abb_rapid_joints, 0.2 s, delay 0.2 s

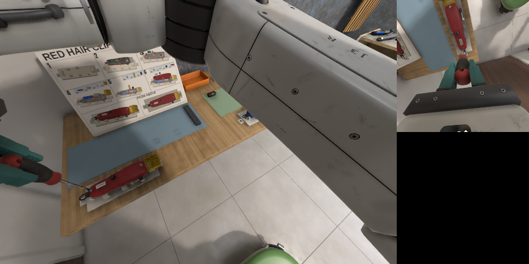R joints -4 100 -84 96 101 -97 15, 729 396 1068, -1 -3 -100, -100 8 0, 31. Torso joints 392. Base. Head -28 54. Camera 506 161 1303, 51 -27 -81, -47 -88 0
MoveAbsJ [-4.0,99.7,-84.2,95.7,101.1,-96.6,15.3], vmax, fine, tool0;
g_MoveTo 30.9;
Set_torso [392.3];
Set_base [0.0,0.0,0.0];
Set_head [-28.0,54.4];

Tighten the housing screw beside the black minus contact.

MoveAbsJ [-3.4,97.5,-82.0,98.5,97.5,-98.1,-36.6], vmax, fine, tool0;
g_MoveTo 21.4;
Set_base [-0.1,0.1,0.0];
